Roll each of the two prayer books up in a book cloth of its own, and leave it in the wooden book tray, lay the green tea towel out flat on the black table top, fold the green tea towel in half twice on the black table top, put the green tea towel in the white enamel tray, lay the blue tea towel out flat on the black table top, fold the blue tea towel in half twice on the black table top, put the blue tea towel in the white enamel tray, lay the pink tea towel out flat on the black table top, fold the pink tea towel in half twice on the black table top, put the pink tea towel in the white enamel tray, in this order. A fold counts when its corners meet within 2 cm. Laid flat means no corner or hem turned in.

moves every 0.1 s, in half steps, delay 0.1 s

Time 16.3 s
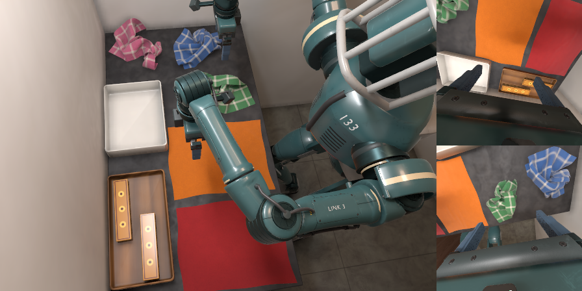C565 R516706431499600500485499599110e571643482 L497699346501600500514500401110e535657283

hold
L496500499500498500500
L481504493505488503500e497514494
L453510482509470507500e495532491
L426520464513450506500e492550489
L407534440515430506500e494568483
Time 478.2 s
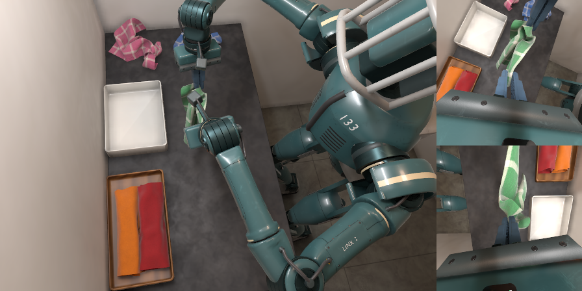C565 R499697384503596474406493466003e530667461 L503691350486584552595497531009e545664257

R501502494492506499500 L498458498
R501502494494506499500 L498460500500500502500
R501502492494506499500 L498464498
R501504492494506501510 L498468498502500502500
R501504494494504501505 L498472498
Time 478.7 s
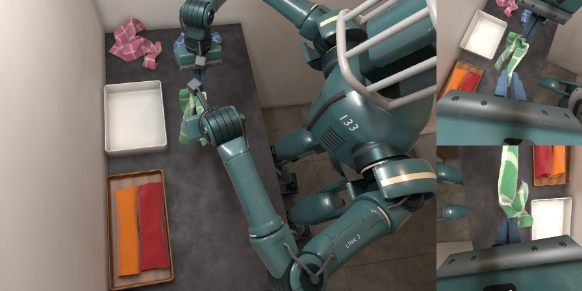C565 R499697381502594466404492472003e531669463 L502681350484584552595498531009e545660259

R501502494496504499513 L499476496502500502500
R501500490496504499500 L500482498
R502500488496502499521 L500484498502500502500
R503500490494502499500 L500484498502500502500
R501500492494504499510 L500484498502500502500
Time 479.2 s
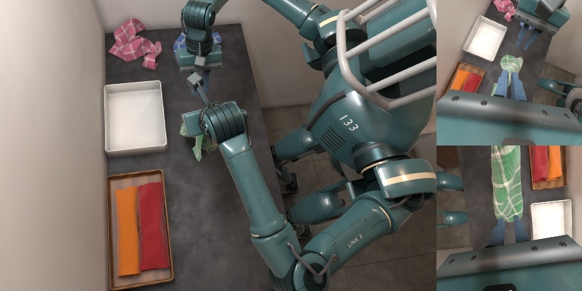C565 R500697379502592461403491476028e531670463 L502674349483582554595499531009e546658259

R501500494494504499500 L498484498502500502500
R499500496494504499500 L497484496502500502500
R500500500494504499500 L499482496504500501500
R501500506492504499500 L499480496504500501500
R502498512492504501500e519500522 L499478494505500503500
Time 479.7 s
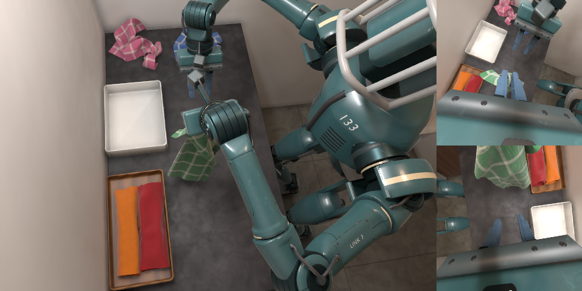C565 R500697378501590456402491480034e533671465 L501670348482581556595499531009e547657258

R500498518490504501504 L499476494505500503500
R501498520490506499500 L501476492504500501500
R499500524490506499500 L499476490504500501500
R500498528490506499500 L499476490506500503500
R502500530490506499500 L501478490506498503500
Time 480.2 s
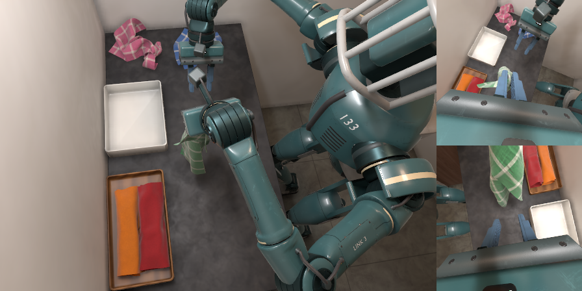C565 R500697384498585448402489486038e540673473 L501664346480578560595500531009e548656257

R500500528490504499500 L501478490504498501500
R500498526490504499500 L499478492504500501500
R500498526492504499500 L499482492504500501500
R501498522494504499500 L499484492504500501500
R500500516494502501500 L499486494504500501500
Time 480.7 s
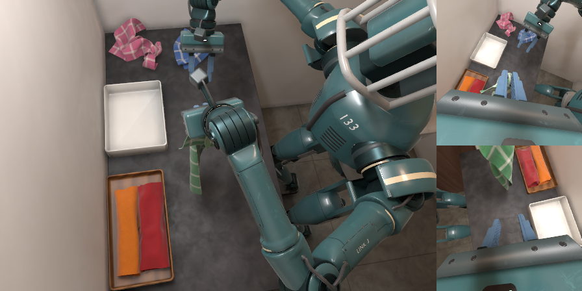C565 R500697391497580441401489491038e548675479 L501658344478575563595500532009e549656255

R500500512496502501500 L499490496
R501500508
hold
R500500500
hold
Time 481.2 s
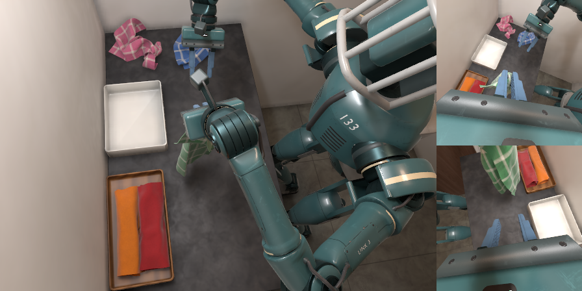C565 R500697393496579439401489492038e550675480 L501656343478574564595500532009e550655255

hold
hold
hold
hold
hold
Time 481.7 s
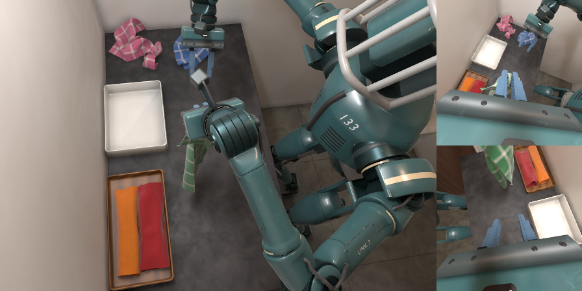C565 R500697393496579439401489492038e550675480 L501656343478574564595500532009e550655255

hold
hold
hold
hold
hold
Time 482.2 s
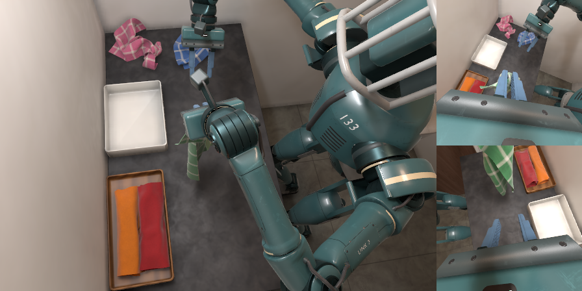C565 R500697393496579439401489492038e550675480 L501656343478574564595500532009e550655255

hold
hold
hold
hold
hold
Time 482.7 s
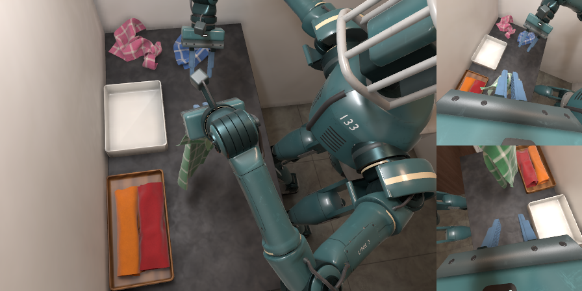C565 R500697393496579439401489492038e550675480 L501656343478574564595500532009e550655255

hold
hold
hold
hold
hold
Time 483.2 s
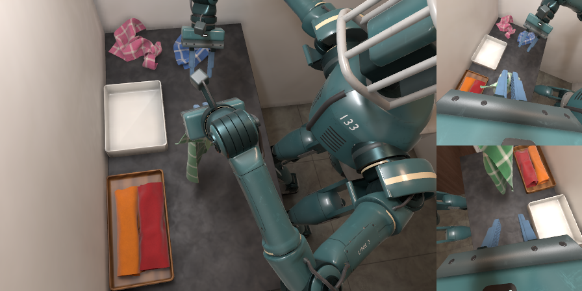C565 R500697393496579439401489492038e550675480 L501656343478574564595500532009e550655255

hold
hold
hold
hold
hold
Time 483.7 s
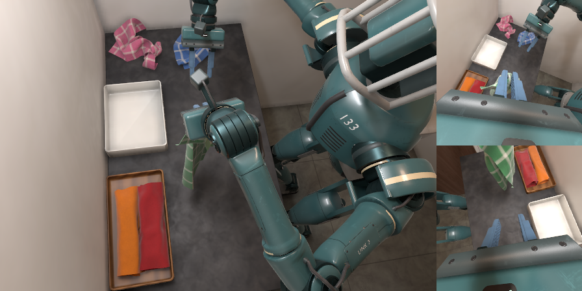C565 R500697393496579439401489492038e550675480 L501656343478574564595500532009e550655255

hold
hold
hold
hold
hold
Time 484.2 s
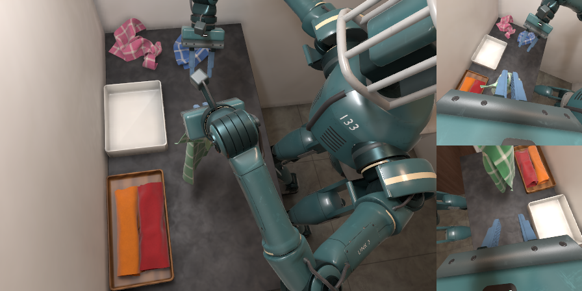C565 R500697393496579439401489492038e550675480 L501656343478574564595500532009e550655255

hold
hold
hold
hold
hold
